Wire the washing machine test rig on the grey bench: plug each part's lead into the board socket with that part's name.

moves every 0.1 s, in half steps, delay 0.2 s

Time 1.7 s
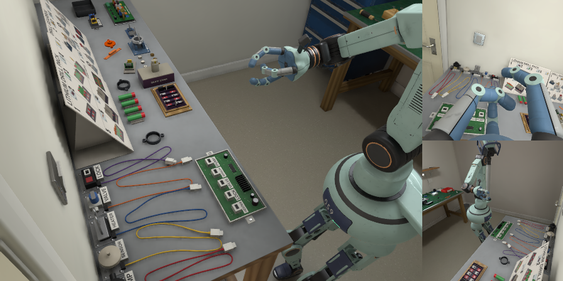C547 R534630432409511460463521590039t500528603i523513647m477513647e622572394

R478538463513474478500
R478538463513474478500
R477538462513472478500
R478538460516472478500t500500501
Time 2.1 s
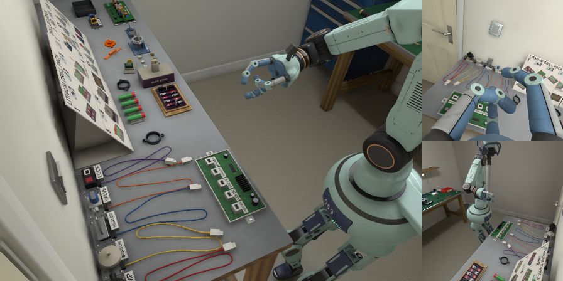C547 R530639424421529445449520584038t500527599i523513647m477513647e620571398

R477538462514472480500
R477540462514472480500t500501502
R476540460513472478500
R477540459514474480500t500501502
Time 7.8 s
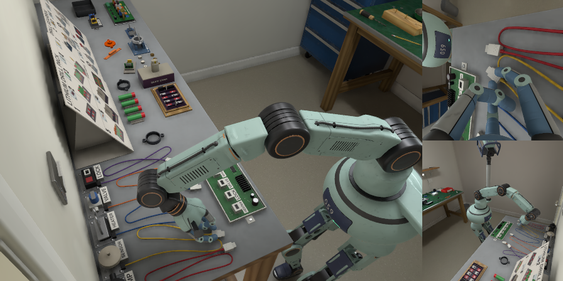C547 R509720368565576496424565504023t500529603i517503649m490506647e545634385

Ri510506500m491505499
Ri510505500m492505499
Ri511507500m492505500
Ri511508501m496502501
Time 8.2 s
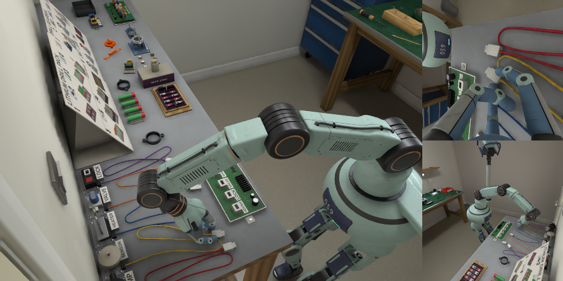C547 R510720367565576496424565504033t500529603i523505649m481511646e545634385

Ri504505501m499501501
Ri497503499
Ri493501498
Rm500500499
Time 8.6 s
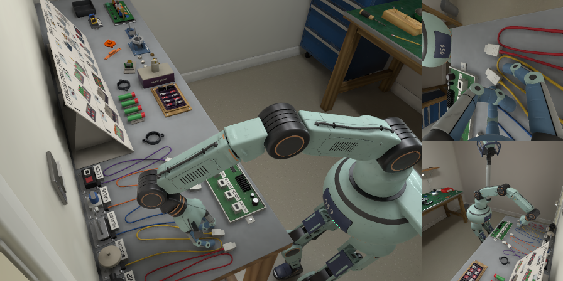C547 R510720367565576496424565504042t500529603i529512649m477513647e545634385

Ri497501499
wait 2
Ri499500499
R501500501
R507502502
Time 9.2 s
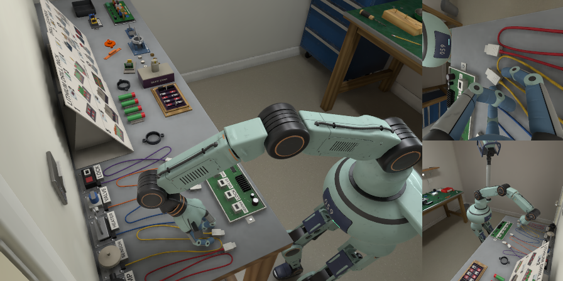C547 R510720367565576496424565504039t500529603i524513647m477513646e545634385

R510504502
R507504502
hold
R500500500
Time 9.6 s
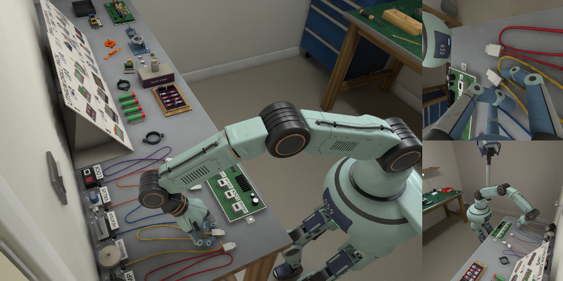C547 R511721368565576496425566504038t500529603i523513646m477513646e546632385

hold
Ri490495501m510494501
hold
Ri490495500m510494500
Ri493496499m507496499
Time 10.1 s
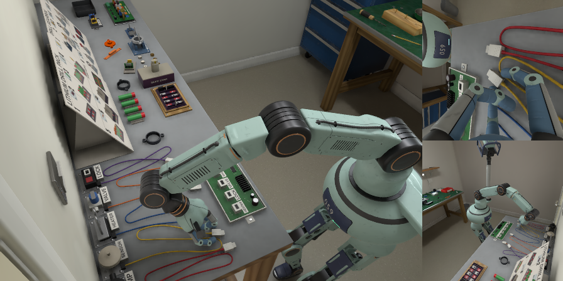C547 R511721368565576496424565504033t500529603i519511647m481511647e546632385

Ri489494496m511495496
Ri488495496
Ri489497496m511497496
Ri489499497m511499497
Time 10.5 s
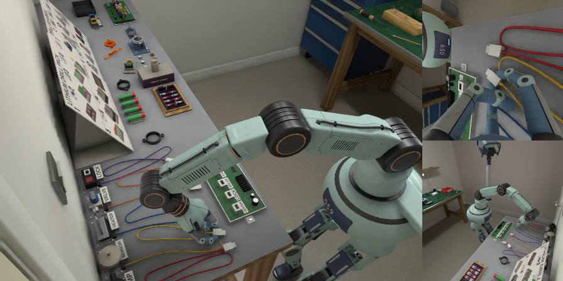C547 R511721368565576496424565504027t500529603i516506648m484506648e546632385

hold
hold
R500498500
R500490500501498507500
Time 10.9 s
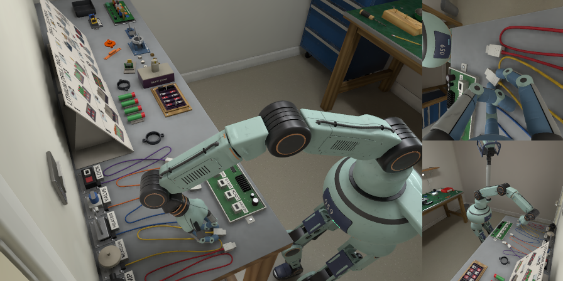C547 R511721368565576496424565504026t500529603i516506649m484506649e546632385

R501478499503496516500
R503466500506494524500
R504456502505494530500
R505452506505492533500
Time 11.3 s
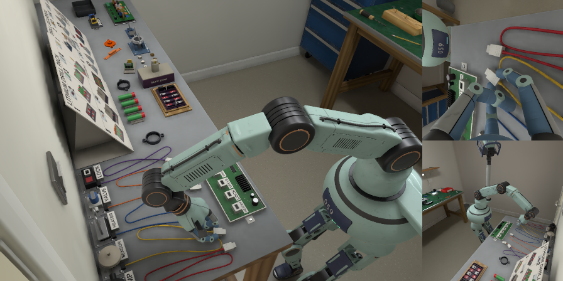C547 R511718368559580499420559503026t500529603i516506649m484506649e550623385

R506454513505492536500
R506458522506492537500
R507464526506492534500
R507470532506492534500
